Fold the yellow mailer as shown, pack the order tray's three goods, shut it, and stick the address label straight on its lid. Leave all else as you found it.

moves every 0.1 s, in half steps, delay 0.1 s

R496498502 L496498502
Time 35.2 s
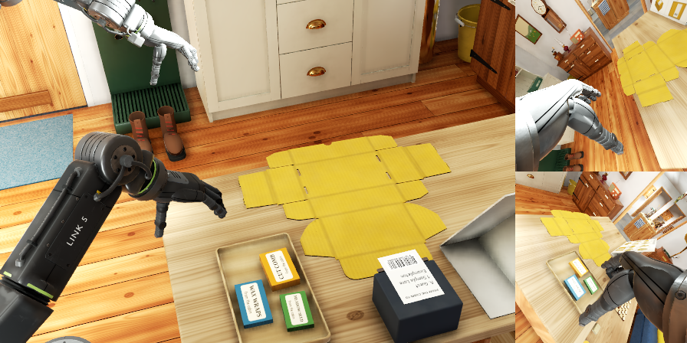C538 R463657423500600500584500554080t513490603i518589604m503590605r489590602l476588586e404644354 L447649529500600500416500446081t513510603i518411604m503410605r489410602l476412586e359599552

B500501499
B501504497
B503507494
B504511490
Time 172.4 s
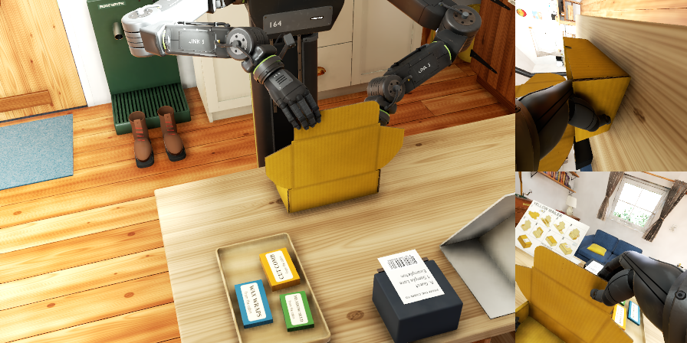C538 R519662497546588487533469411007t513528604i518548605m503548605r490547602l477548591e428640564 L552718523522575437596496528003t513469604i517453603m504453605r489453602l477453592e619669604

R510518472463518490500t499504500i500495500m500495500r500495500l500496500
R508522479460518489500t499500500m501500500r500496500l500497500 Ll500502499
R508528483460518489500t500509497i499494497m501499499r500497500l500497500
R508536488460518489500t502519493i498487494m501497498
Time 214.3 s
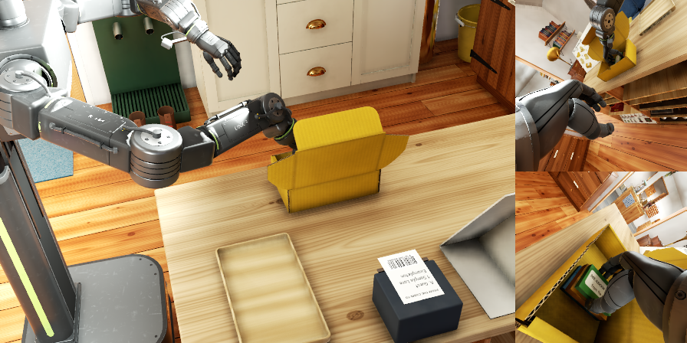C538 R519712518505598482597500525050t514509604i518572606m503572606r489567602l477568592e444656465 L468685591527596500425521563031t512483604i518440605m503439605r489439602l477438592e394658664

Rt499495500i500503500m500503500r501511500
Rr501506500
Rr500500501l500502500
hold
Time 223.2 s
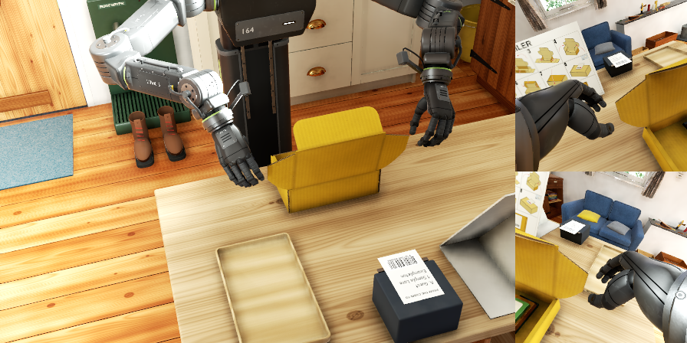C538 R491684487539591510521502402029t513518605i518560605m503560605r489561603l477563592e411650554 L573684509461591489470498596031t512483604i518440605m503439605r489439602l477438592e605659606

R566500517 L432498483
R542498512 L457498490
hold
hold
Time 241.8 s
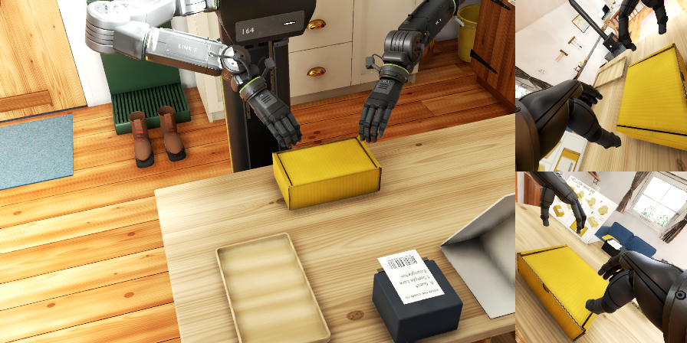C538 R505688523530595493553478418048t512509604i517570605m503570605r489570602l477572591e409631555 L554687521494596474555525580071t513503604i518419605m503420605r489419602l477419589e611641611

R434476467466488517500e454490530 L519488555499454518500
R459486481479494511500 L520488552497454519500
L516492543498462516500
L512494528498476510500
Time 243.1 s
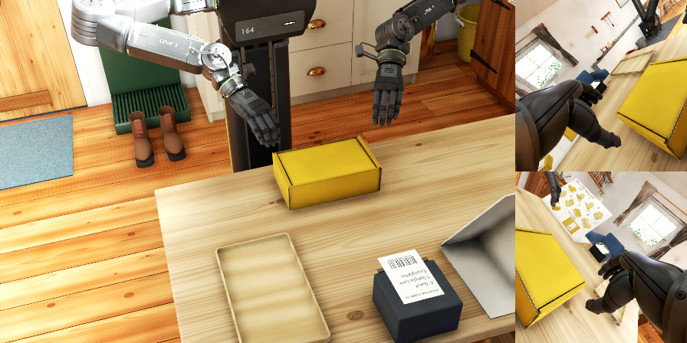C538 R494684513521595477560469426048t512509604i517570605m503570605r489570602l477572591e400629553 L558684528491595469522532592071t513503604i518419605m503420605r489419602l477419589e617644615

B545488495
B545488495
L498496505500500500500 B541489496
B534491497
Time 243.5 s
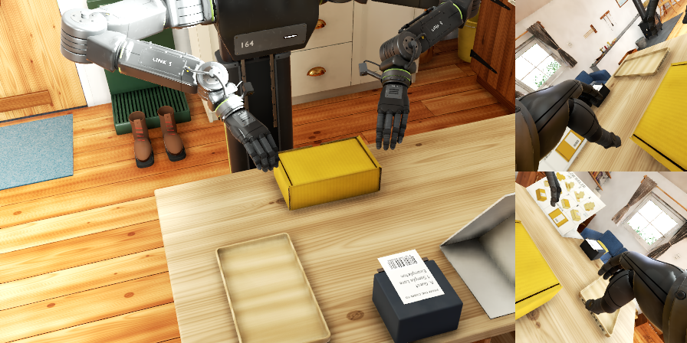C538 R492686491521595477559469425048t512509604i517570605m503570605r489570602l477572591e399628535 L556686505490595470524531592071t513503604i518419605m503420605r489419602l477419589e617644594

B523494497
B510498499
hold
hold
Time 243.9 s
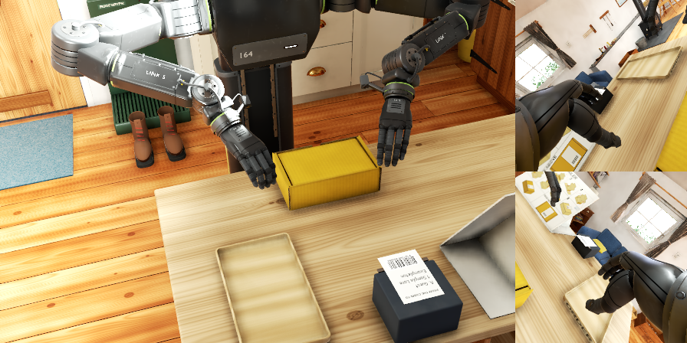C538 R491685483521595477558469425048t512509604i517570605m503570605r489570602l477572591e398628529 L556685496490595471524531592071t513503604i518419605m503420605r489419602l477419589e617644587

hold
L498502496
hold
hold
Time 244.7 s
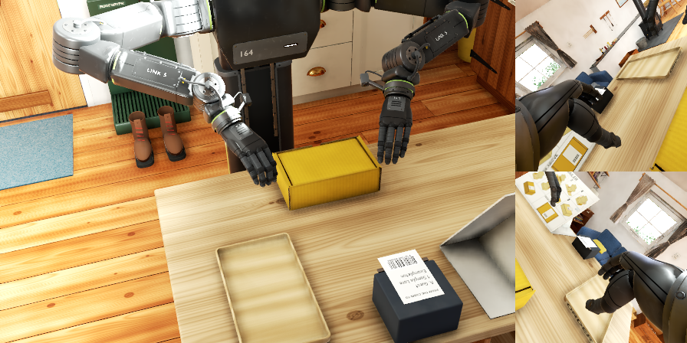C538 R492685484521595477558469425048t512509604i517570605m503570605r489570602l477572591e398628529 L556685497490595470524531592071t513503604i518419605m503420605r489419602l477419589e617644587

L493502464490488502500t500494500i500506500m500505500r500506500l500513503
L486506428481476506500t500489500i500511500m500511500r500511500l500518503
L479510400473466509500t500488500i500513500m500512500r500512500l500511502
L477510390470462511500t500488500i500512500m500512500r500512500l500505500
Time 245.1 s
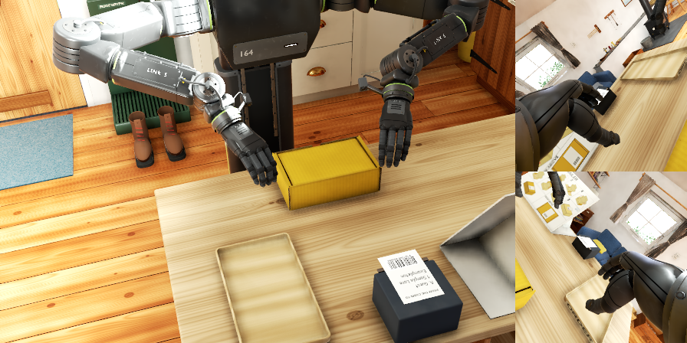C538 R492685484520595477558469425048t512509604i517570605m503570605r489570602l477572591e398628529 L555686490491593464516537592055t513495604i518427605m503427605r489427602l477433592e613649580

L476510388469462509500t500493500i500504500m500507500r500505500l500499500
L476510388467462510500t500495500i500503500m500501500r500506500l500502500e428564422
L476510388467462510500t499500500i500502500m500501500r500502500e416560421
L477510395469462509500t500496500i500504500m500504500r500503500l500503500
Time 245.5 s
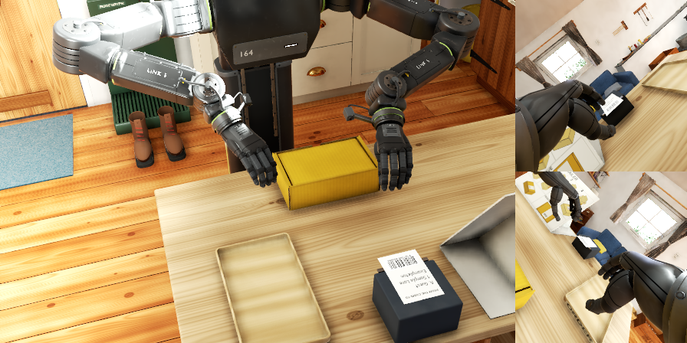C538 R492685484520595477558469425048t512509604i517570605m503570605r489570602l477572591e398628529 L551687470495585448494552585038t513486604i518435605m503435605r489436602l477435592e602659567

L482506427478472505500t500494499m500503500
L491504463t500499500
L497500488494494501500t500496500i500503500m500501500r500501500
L500498500t501489498i499507499m500504499
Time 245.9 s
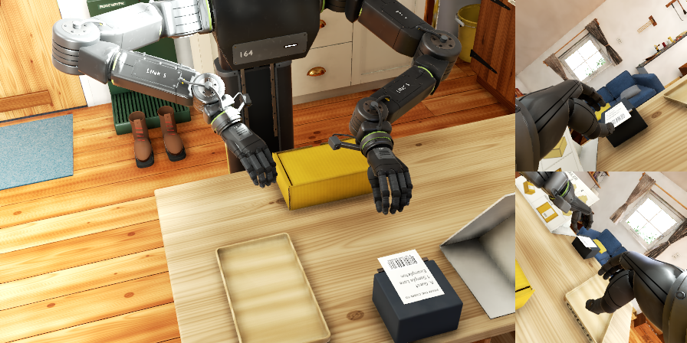C538 R491685483521595477558469425048t512509604i517570605m503570605r489570602l477572591e398628529 L549689457501579439481560577032t513482604i518439605m503438605r490438602l477437592e594664561

Lt500500501i499500500m500501500
Lt500504500
Lt499506501
hold
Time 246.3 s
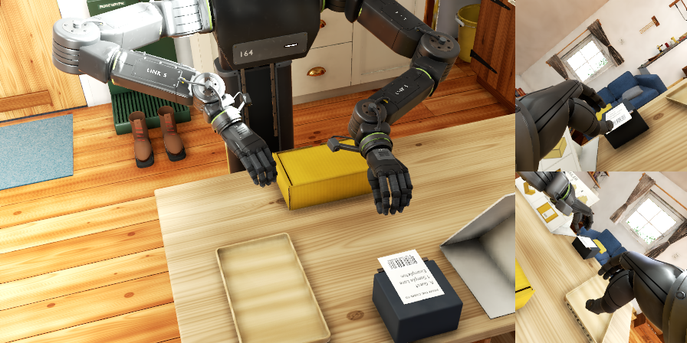C538 R492685484521595477558469425048t512509604i517570605m503570605r489570602l477572591e398629529 L549688457501578438481561577029t513481604i517440605m503440605r490439602l477437592e593665560

L501498502t500501500i501499500
L503498501
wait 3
L505530491493500499500
L511560480486500497500
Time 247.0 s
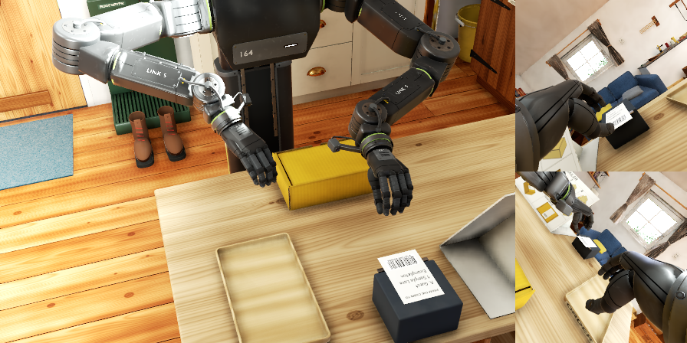C538 R491685484521595477558469425048t512509604i517570605m503570605r489570602l477572591e398628529 L549689457502578437481562576031t513483604i518439605m503439605r490439602l477437592e593665561

L516582471481498495500e465556500
L517580464478498494500
L515560459478500494500
L513538455478500494500
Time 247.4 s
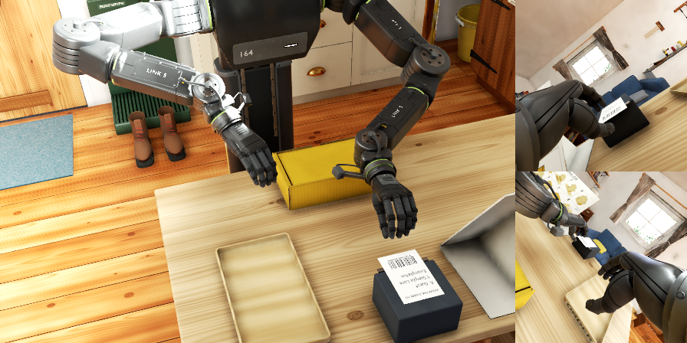C538 R492685484521595477558469425048t512509604i517570605m503570605r489570602l477572591e398628529 L552702450504570429482571568031t513483604i518439605m503439605r490439602l477437592e587674560

L513518453481500495500
L512508456485500496500
L509504470
hold
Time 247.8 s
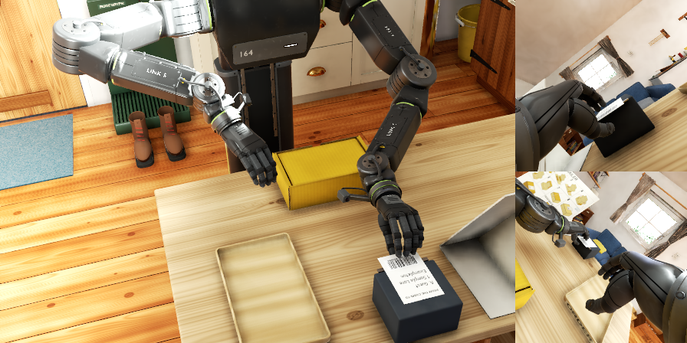C538 R491685484521595477558469425048t512509604i517570605m503570605r489570602l477572591e398628529 L554704442506563423484577562031t513483604i518439605m503439605r490439602l477437592e579677557

hold
L501496502
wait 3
Lt500497500i500503500m500502500r500503500l500502500
Lt500495500i500505500m500505500r500505500l500505500
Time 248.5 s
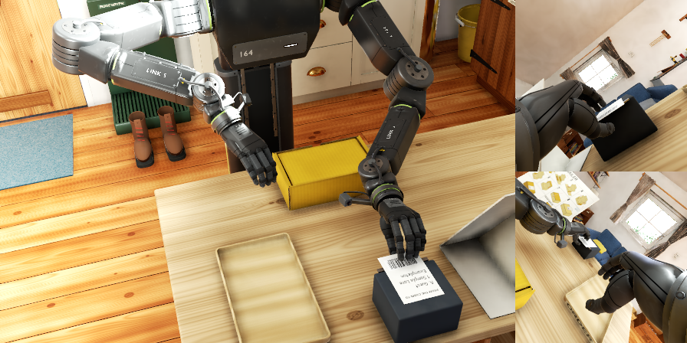C538 R491685484521595477558469425048t512509604i517570605m503570605r489570602l477572591e398628529 L554704442506563422484577561031t513483604i518439605m503439605r490439602l477437592e579677557

Lt500495500r500505500
Lt500496500i500505500m500505500r500505500l500505500
Lt500496500i500505500m500505500r500505500l500505500
Lt500496500i500505500m500505500r500505500l500506500
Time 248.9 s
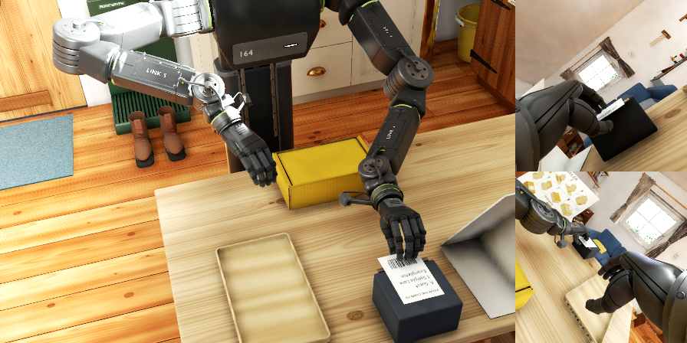C538 R491685484521595477558469425048t512509604i517570605m503570605r489570602l477572591e398628529 L554704442506563422484577561019t513477604i518445605m503445605r490445602l477443592e579677557

Lt500496500i500505500m500505500r500505500l500506500
Lt500496500i500505500m500505500r500505500l500506500
Lt500496500i500505500m500505500r500505500l500506500
Lt500496500i500505500m500505500r500505500l501506500
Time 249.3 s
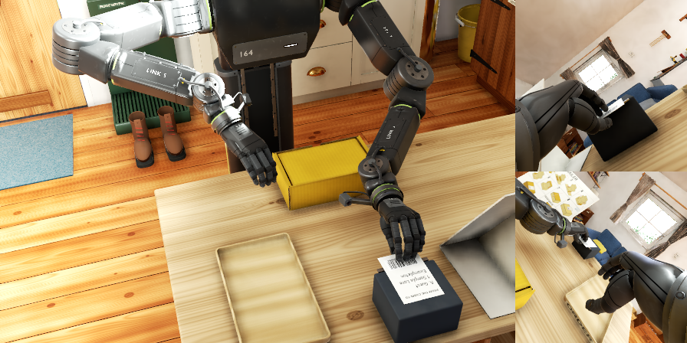C538 R491685484521595477558469425048t512509604i517570605m503570605r489570602l477572591e398628529 L554704442506563422484578561009t513472604i518451605m503451605r490452602l476451592e579677557

Lt500495500i500506500m500500499r500505500
Lt500497499i500502500m500502499r500502500l500504500
Lt501492497i499503498m500503498r500502499
Lt501487495i499505497m500504499r501504498
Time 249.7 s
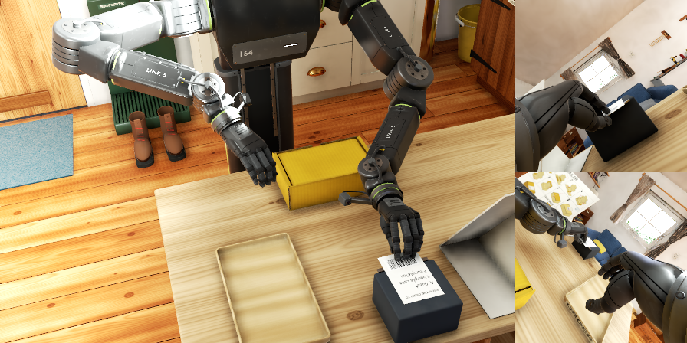C538 R491685484521595477558469425048t512509604i517570605m503570605r489570602l477572591e398628529 L554704442506562422485578561005t513471605i518455606m503453605r489454603l477457592e579677557

Lt501485494i499506496m500505498
Lt501487495i500506497
Lt501490496
L501504502501500502500m501506498
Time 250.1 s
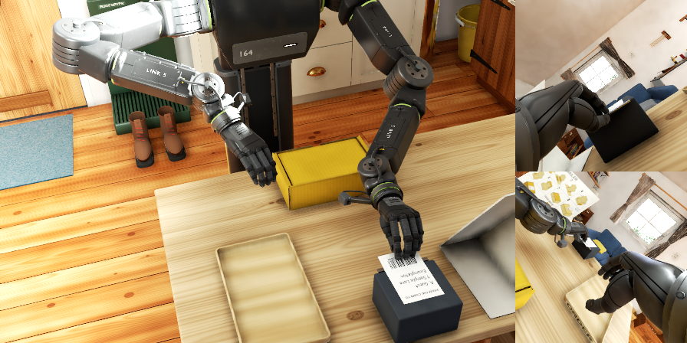C538 R491685484521595477558469425048t512509604i517570605m503570605r489570602l477572591e398628529 L554703442506562422485578561000t513467603i518456604m503453605r490454603l476458592e579677557

hold
hold
L501492502
L500476504
L499458509
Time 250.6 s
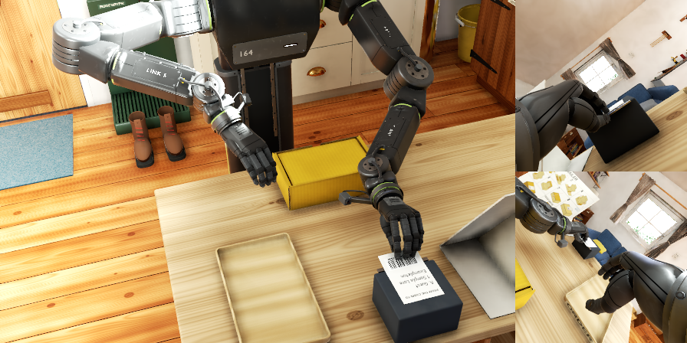C538 R492685483521595477558469425048t512509604i517570605m503570605r489570602l477572591e398629529 L554702442506562422484578561000t513466603i518456604m504454605r490455602l476458592e579677557

L497440514e529472501
L497420519501500502500t501492497r500501500e535460500
L497406519505500502500t501493498m500503498e535450496
L496392517510500502500e537436495
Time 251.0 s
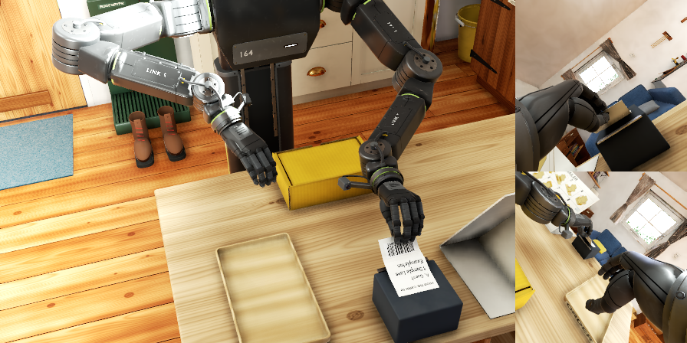C538 R491685484521595477558469425048t512509604i517570605m503570605r489570602l477572591e398628529 L554691444506563423484577562000t513465602i518456604m504456604r490457602l476458592e585671557

L496390517512500503500e534430494
L497418514i499506498m500504498r500501500
L498454510
hold
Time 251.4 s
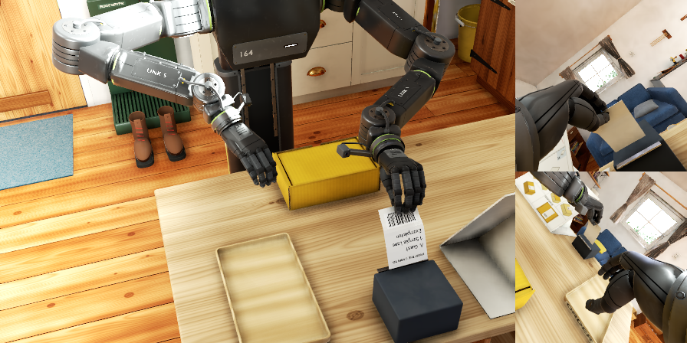C538 R491685484521595477558469425048t512509604i517570605m503570605r489570602l477572591e398629529 L553677446505567426483574565000t513465603i518456604m504456604r490458602l476458592e590663557

hold
hold
hold
Re499512498
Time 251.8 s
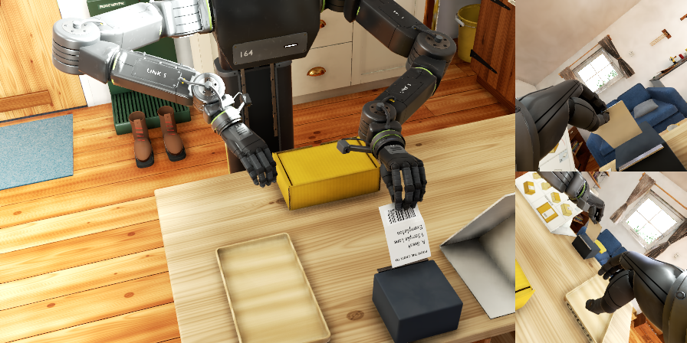C538 R492685484521595477558469425048t512509604i517570605m503570605r489570602l477572591e398628529 L553676446505567426483573566000t513465603i518456605m504456604r490458602l476458592e590662557

Re491536499
Re487556501
Re490566502
Re489570505 Le499502498
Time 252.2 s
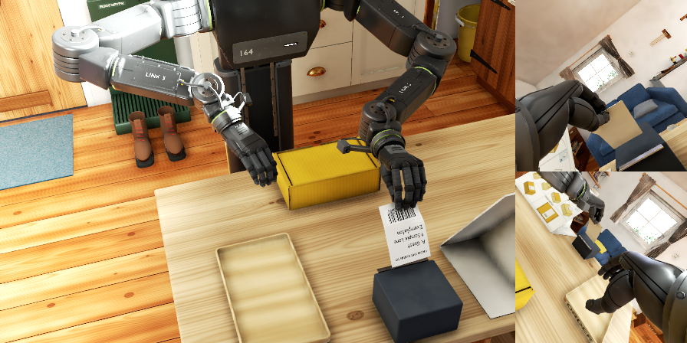C538 R492685484520595477559469425048t512509604i517570605m503570605r489570602l477572591e397636529 L553676446505567426483573566000t513465603i518456605m504456604r490458602l476458592e590661557

Re492568506
Re496570506
Re496558506
hold
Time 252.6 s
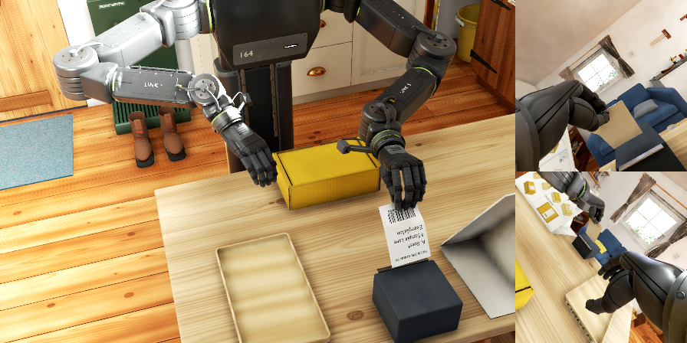C538 R492685484520595477559469425048t512509604i517570605m503570605r489570602l477572591e395647530 L553676446505567426483573566000t513465603i518456605m504456604r490458602l476458592e590661557

hold
hold
Lt500493498m500505498
hold
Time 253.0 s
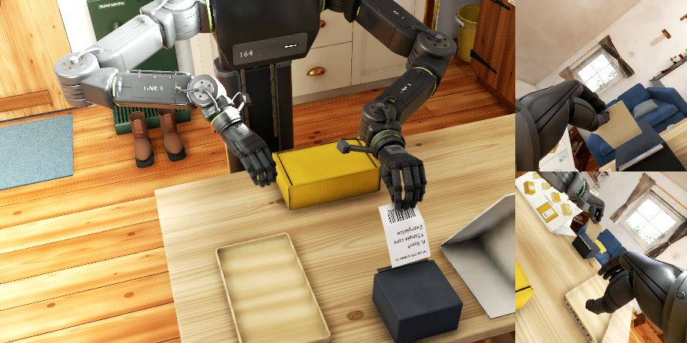C538 R491685484521595477558469425048t512509604i517570605m503570605r489570602l477572591e395649531 L553676446505567426483573566000t513465603i518456605m504456604r490458602l476458592e590662557

hold
Lt500492497i499507497m500505497l501501500 B498500500
B490499502
B477499505
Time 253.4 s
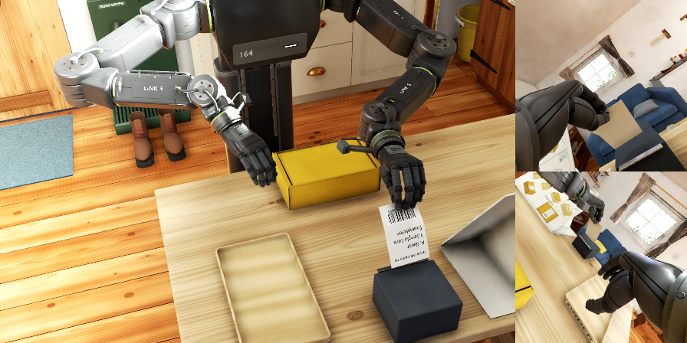C538 R491686484521595477559469425048t512509604i517570605m503570605r489570602l477572591e395649532 L553677447505568426482573566000t513465603i518456605m503457604r490458602l477458592e590662559

B463498508
B452497511
L499494509500500500500 B445496512
B442496512
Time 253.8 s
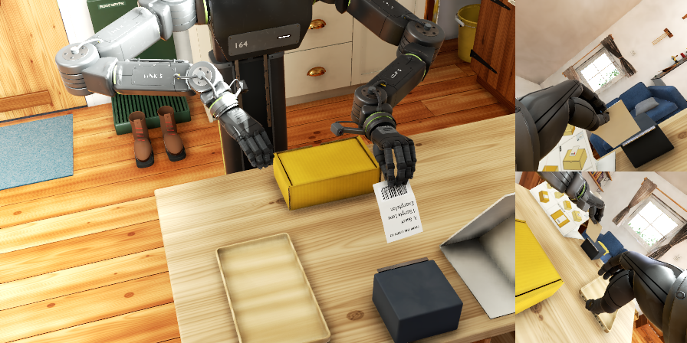C538 R489685505521595477561469427048t512509604i517570605m503570605r489570602l477572591e391649548 L552676469507567426480573565000t513465603i517456605m503457604r490458602l477459592e586661581

B443497512
B448497512
B457497510
B469498507
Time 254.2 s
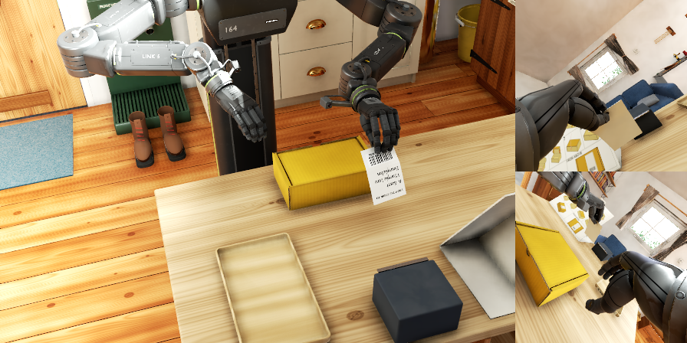C538 R486685527522595478563469429048t512509604i517570605m503570605r489570602l477572591e387649566 L550676493510567427478573565000t513465603i517456605m503457604r490458602l477459592e579662605

B483499503
hold
hold
hold
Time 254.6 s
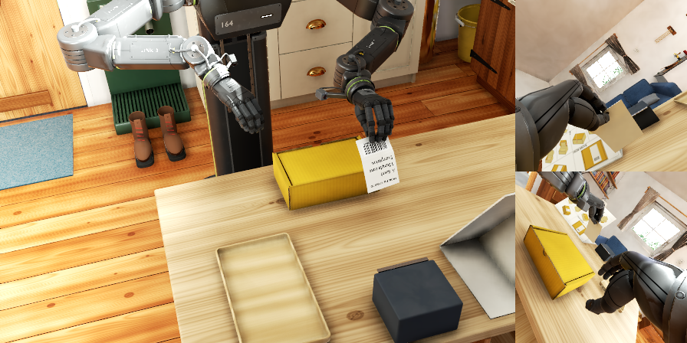C538 R485685529522595478564469429048t512509604i517570605m503570605r489570602l477572591e386649570 L549677496510568427478573565000t513465603i517456605m503457604r490458602l477459592e578662610

hold
hold
hold
hold
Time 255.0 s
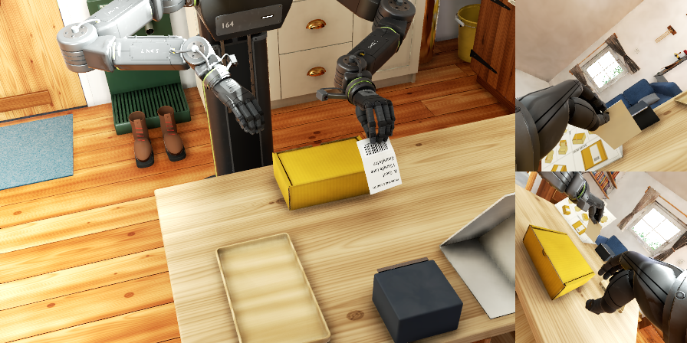C538 R485685530522595478564469430048t512509604i517570605m503570605r489570602l477572591e386649570 L549676497510568427478573565000t513465603i517456605m503457604r490458602l477459592e578661610

hold
R509504485503488507500 L465502530503504501500
R517506469507476512500 L430502560505506502500
R524508455510468518500 L406506581507508501500e509508511
